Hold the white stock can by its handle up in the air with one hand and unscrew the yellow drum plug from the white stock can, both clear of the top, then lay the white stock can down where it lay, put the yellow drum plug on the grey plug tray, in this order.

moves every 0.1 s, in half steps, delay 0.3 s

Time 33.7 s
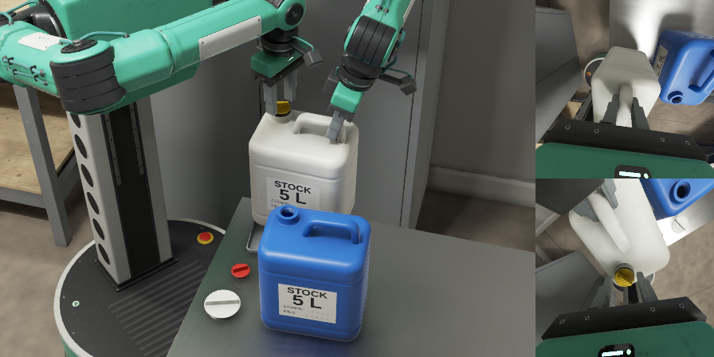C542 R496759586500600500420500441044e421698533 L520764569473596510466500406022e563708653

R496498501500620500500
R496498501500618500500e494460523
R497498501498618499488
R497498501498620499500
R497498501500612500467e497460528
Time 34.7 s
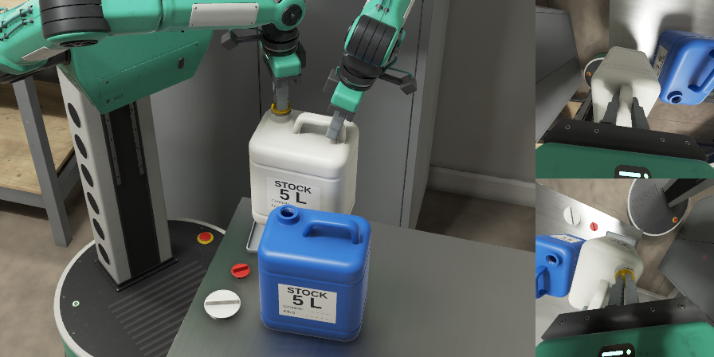C542 R496759586500600500478500598004e418678544 L520764569473596510466500406022e563708653

R497496501499404497500
R497496501500384500500e506548468
R498496499500382500500
R497496501501382498500
R497496501501380498500e508546475
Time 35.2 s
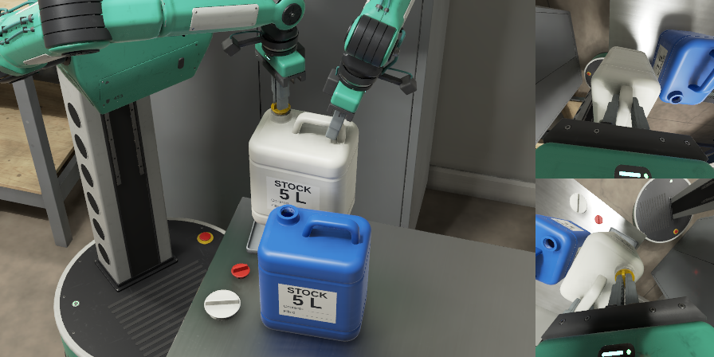C542 R496759586500600500436500577004e419685540 L520764569473596510466500406022e563708653

R496498501500380500500
R497498501500380500500
R497498501500380500500e509540486
R498496499500382500500
R498496499500382500500
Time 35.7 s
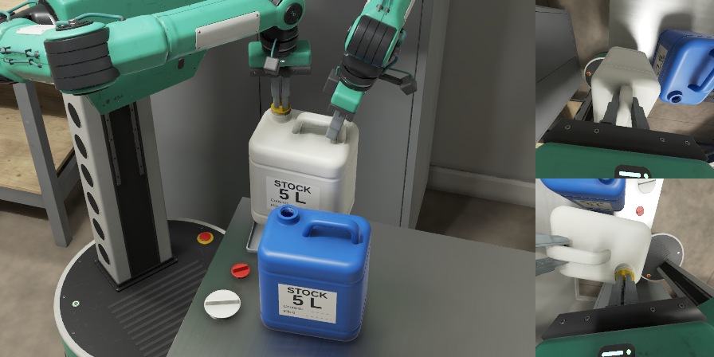C542 R496758586500600500403500476004e421697533 L519764569472596510466500406022e563708653

R496496501501380498500e508534490
R496498501501380498500
R497498501501388498540
R497498501498430499500
R497498501498476499500
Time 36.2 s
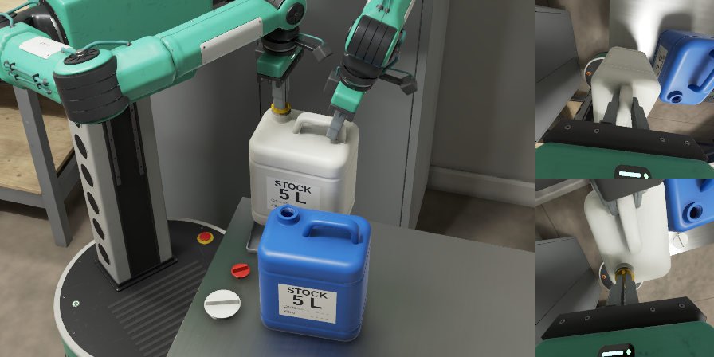C542 R496758586500600501480501402004e422706530 L520764569472595510466500406022e563708653

hold
hold
R496498501
hold
hold
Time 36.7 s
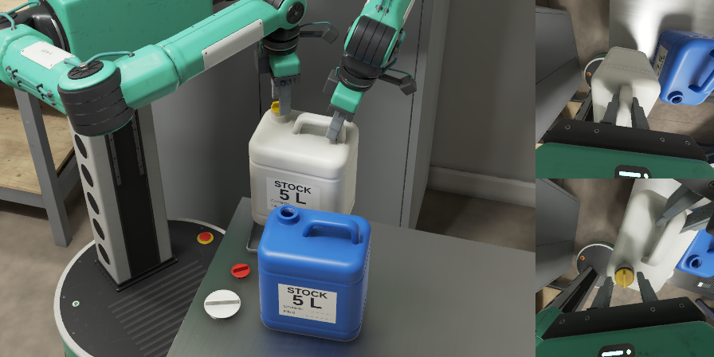C542 R496758586500600500522500402044e423709530 L520764569473596510466500406022e563708653

R497498501500550500500
R497498501500600500500e494472506
R496498501500618500500
R496498501500618500500
R496500499500618500500e493470508
R498498499500620500500
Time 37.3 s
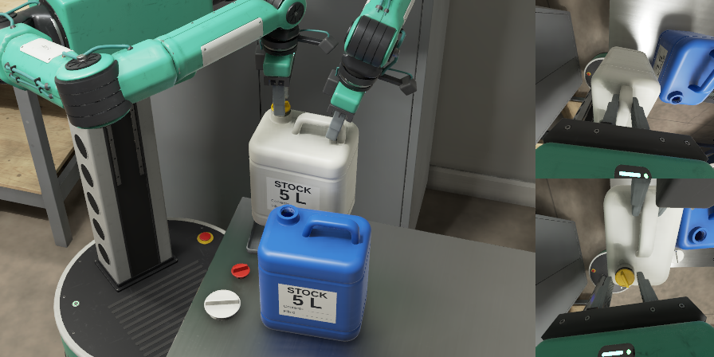C542 R496758586500600500464500407044e422704531 L520764569473596510466500406022e563708653

R497498501500620500500e493462515
R496500501500620500500
R496498501500620500500
R496498501500618500500e495462520
R497498501500618500500
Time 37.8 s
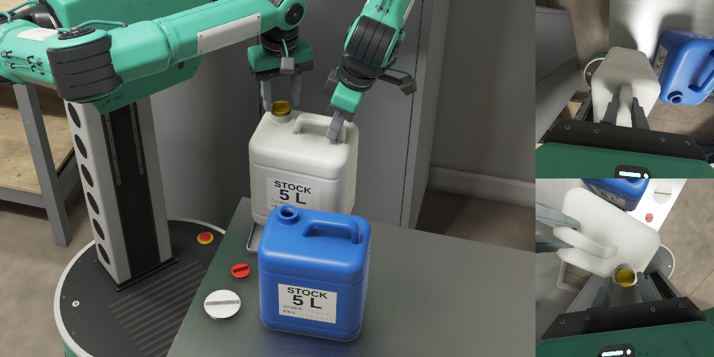C542 R496759586500600500400500492044e420694535 L520764569473596510466500406022e563708653

R497498501500618500488
R497498501498620499500e496456530
R496498501498612499468
R496498501500570500500
hold
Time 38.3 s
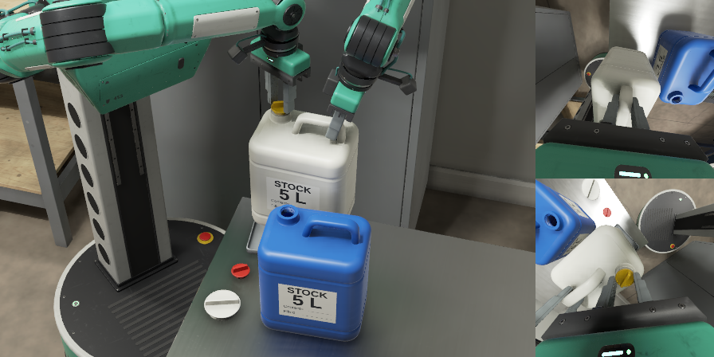C542 R497759586500600500450500586032e418682541 L520764569473596510466500406022e563708653

hold
R498498499500492500500
R497496501500450500500e504518489
R497496501501406498500
R496496501501384498500
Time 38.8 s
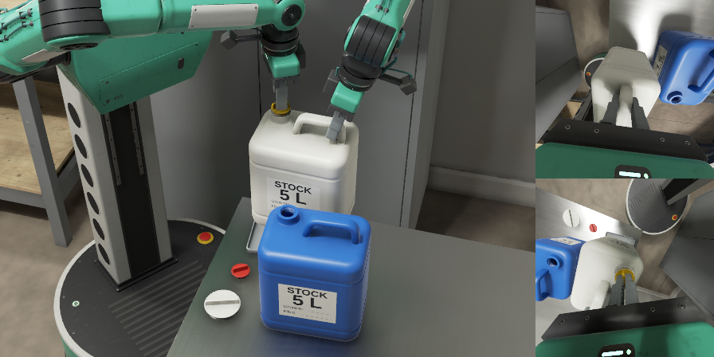C542 R496759586500600500476500597004e418679543 L520764569473596510466500406022e563708653

R496496499501380498500e508548471
R498498499500380500500
R497498501500382500500
R497498501501382498500e509544480
R497498501501380498500
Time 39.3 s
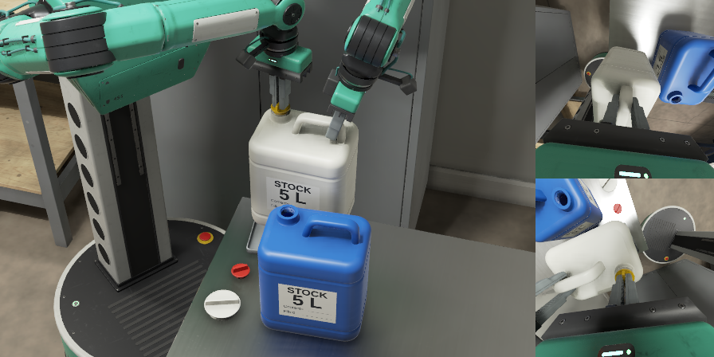C542 R496758586500600500405500531004e419690536 L520764569472596510466500406022e563708653

R496496501500380500500
R496496501500382500500e508536488
R498496499501382498500
R497494501501380498500
R497494501499380497500
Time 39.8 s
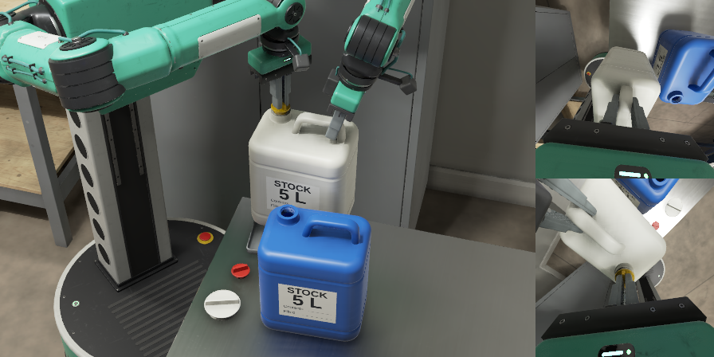C542 R496758586500600501430500428004e421701532 L519764569472596510466500406022e563708653

R497494501499388497500e508524496
R496496501500430500500
hold
R497498501500496500500
hold
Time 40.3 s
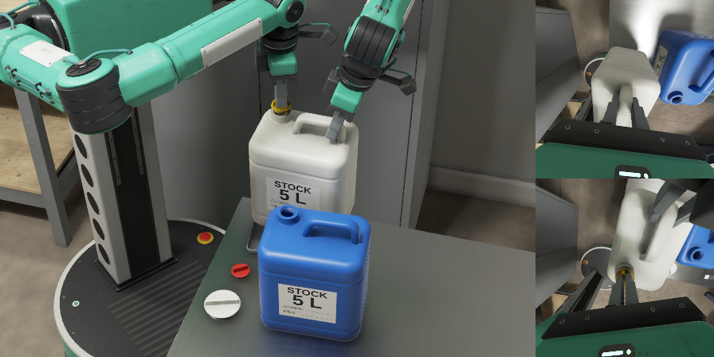C542 R496757586500600500520500402004e423708530 L520764569473596510466500406022e563708653

hold
R495486503
R492472506
R473464518
R452470528 L502496501
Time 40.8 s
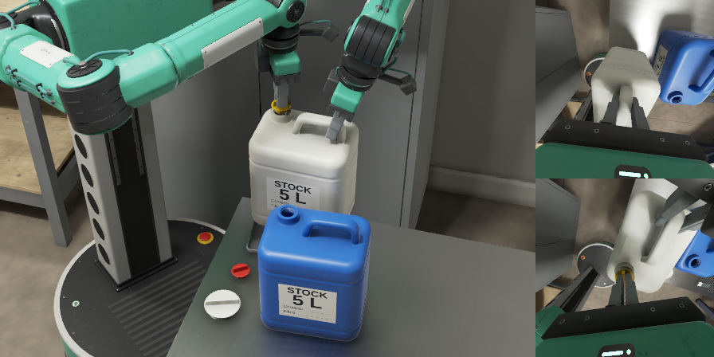C542 R496756586500600500522500402004e423708530 L520764569473596510466500406022e563708653

R451512519 L530496491
R463562504 L563496481
R484590486 L587498475e501512492
R498598474 L600498473e499510489
R504600470 L599504475e499514485
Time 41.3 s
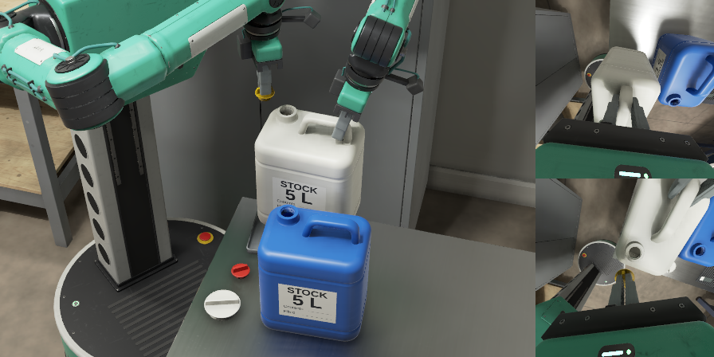C542 R487757590500600500522500402004e419708528 L527764568473596510466500406022e563709653

R502598469 L590518478500500500500e498518476
R503598467 L561548483e499528477
R505600468 L530574491e503538484
R503600472 L510568497e503534491
R502600475 L502544501e501524490
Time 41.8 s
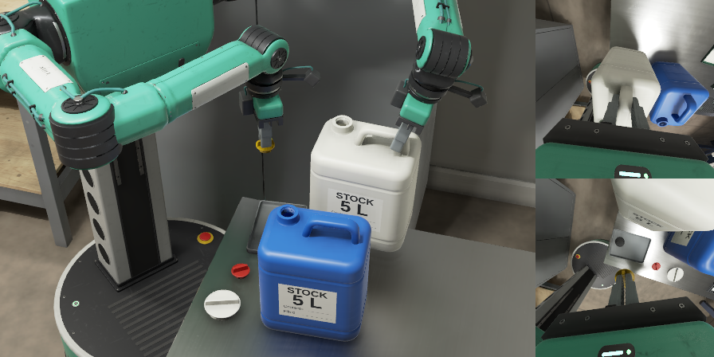C542 R489785582499600501522501402004e418723523 L551769561472595510466500406022e564713649

R499600483 L497526501e500516494
R499600491 L495518503e500514494
R499590497 L496508501e498508493
R497574501
R497542501
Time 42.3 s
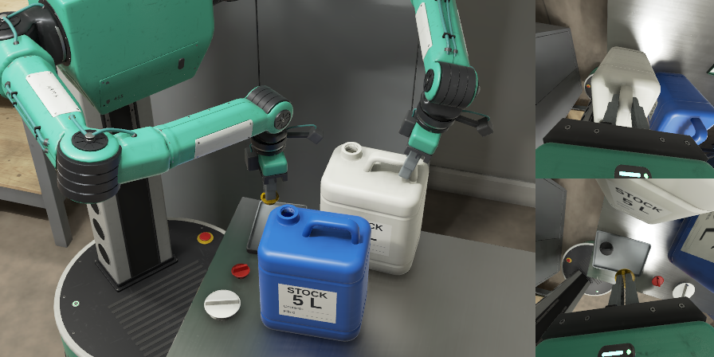C542 R490813576499600501522501402004e418739522 L553782560473596510466500406022e565719649

hold
hold
hold
hold
hold
L496498501
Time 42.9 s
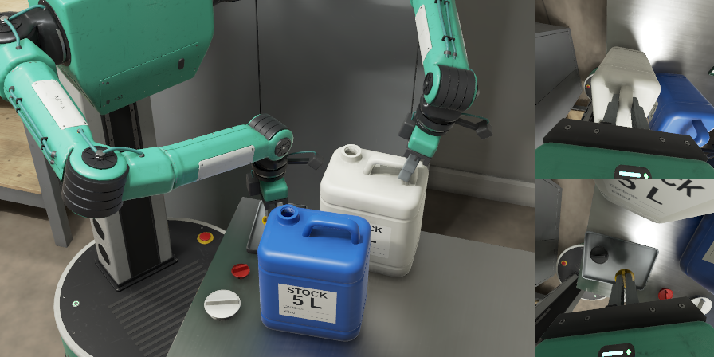C542 R490823576500600500522501402004e418745522 L553783560473596510466500406022e564719648

L496500501
L497496501
L497496501
hold
hold
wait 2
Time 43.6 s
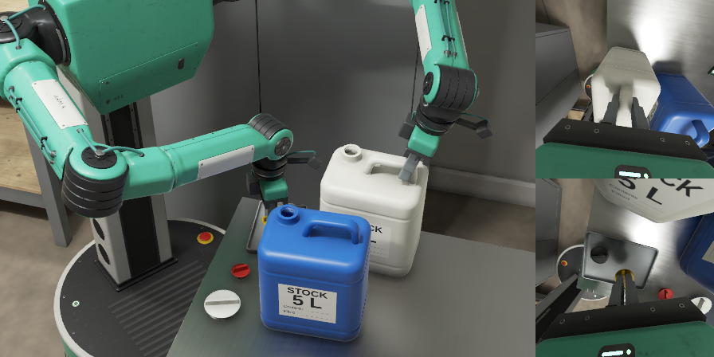C542 R490823576500600501522501402004e418745522 L553783560473596510466500406022e564719648

L496498501500500500533
hold
hold
L497498501
L497496501500500500515
R504504495 L497476501
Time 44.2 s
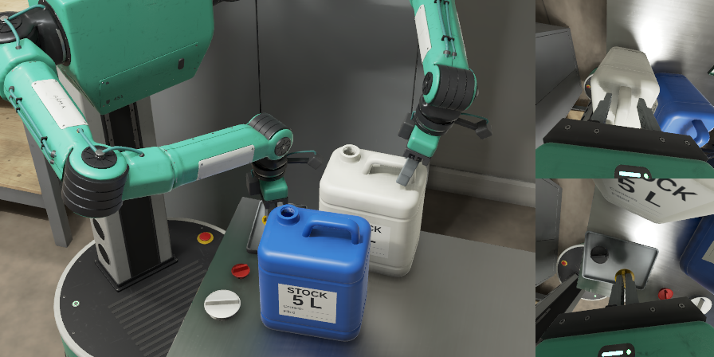C542 R490823576500600500522501402004e418745522 L553783560473596510466500406055e564719648

R511512487 L497450503
R508520488 L496430507
R504526495 L494420513e494464506
R500520500 L488420528
L483426543
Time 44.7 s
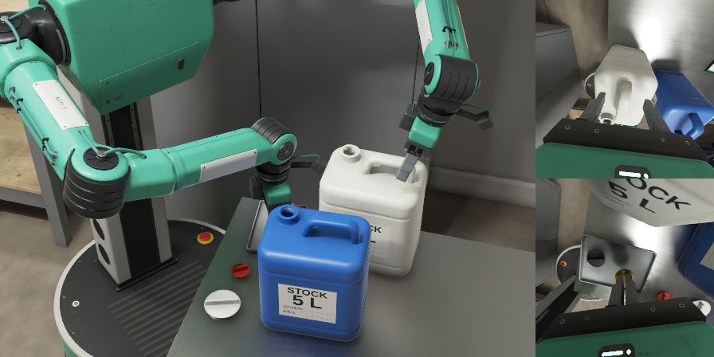C542 R492826574499600501522501402004e419747523 L553774561472596510466500406070e564716650

L481440549
L484454547
L488472530
L492488512
hold
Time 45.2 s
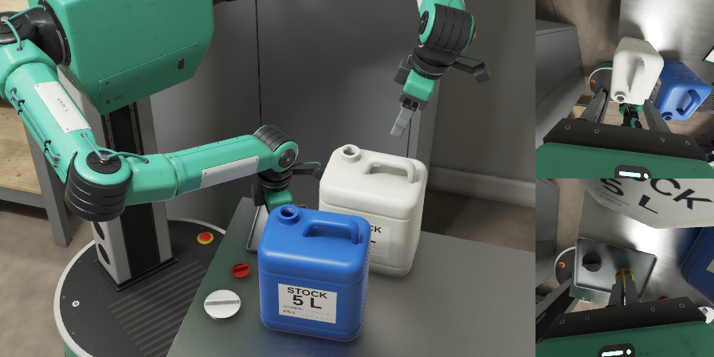C542 R492829574500600501522501402004e419748523 L550757571473596510466500406070e565709660

hold
hold
R497502501 L497498501
R497508501
R496510501
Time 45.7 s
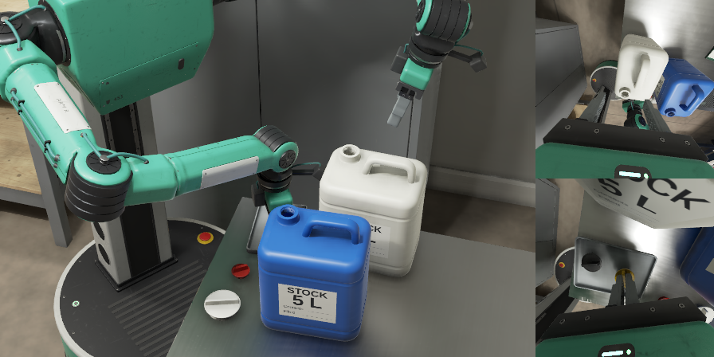C542 R493829574500600501522501402004e419748523 L549755572472596510466500406070e565709661

R496510501
R497510501
R497510501
R497498501
hold
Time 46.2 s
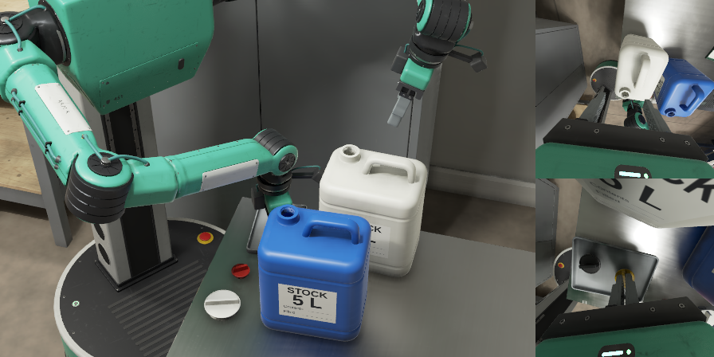C542 R492831574500600500522500402004e419750524 L549755572472596510466500406070e565709661

hold
hold
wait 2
R497498501500500500518
hold
hold
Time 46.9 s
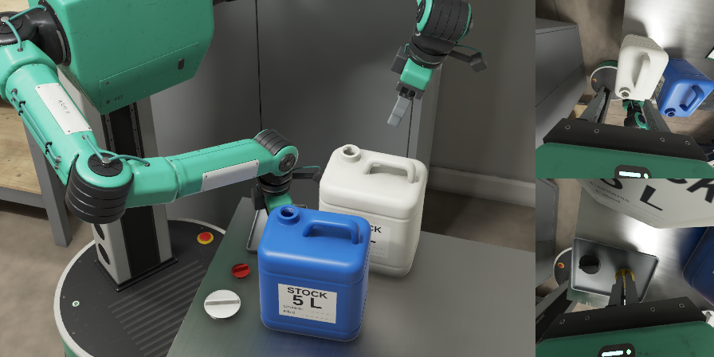C542 R492831574500600500522501402004e419750524 L549755572472596510466500406070e565709661

hold
R498494499
R498474499
R496448501500500500533
R493428502
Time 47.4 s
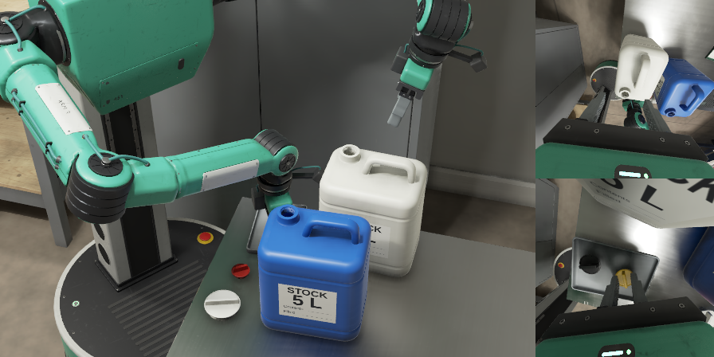C542 R492831574500600501522501402022e419750524 L549755572472596510466500406070e565709661

R488420504
R479418506
R472420507
R470430507
R472444507
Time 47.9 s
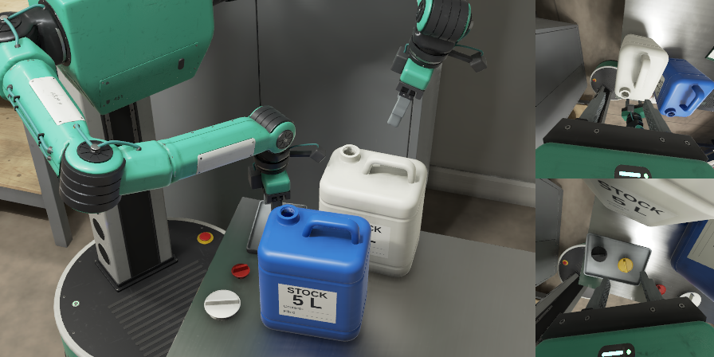C542 R490813574500600500522500402055e417739521 L549755572472596510466500406070e565709661

R484468505
hold
hold
hold
hold
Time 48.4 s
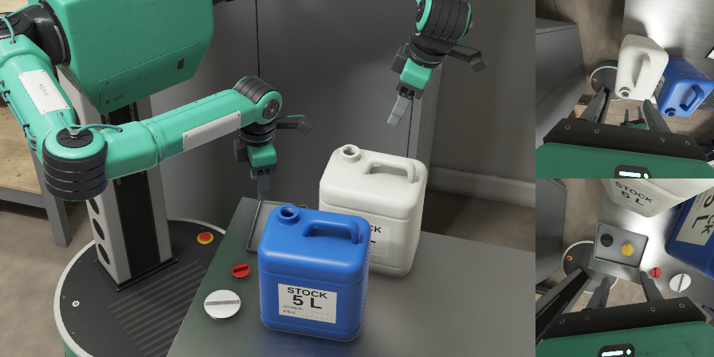C542 R485801576500600500522500402055e413733519 L549755572472596510466500406070e565709661

hold
hold
hold
hold
hold
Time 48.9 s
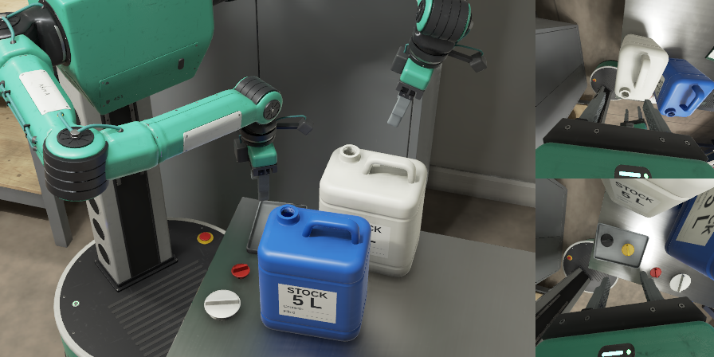C542 R485801576499600500522501402055e413733519 L549755572472596510466500406070e565709661

hold
hold
hold
hold
hold
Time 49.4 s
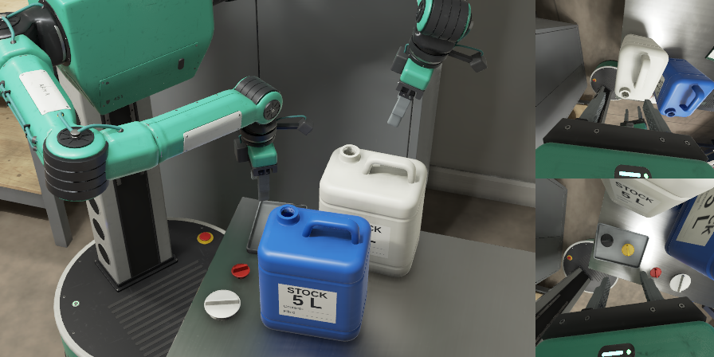C542 R485802576499600501522501402055e413733519 L549755572472596510466500406070e565709661

done
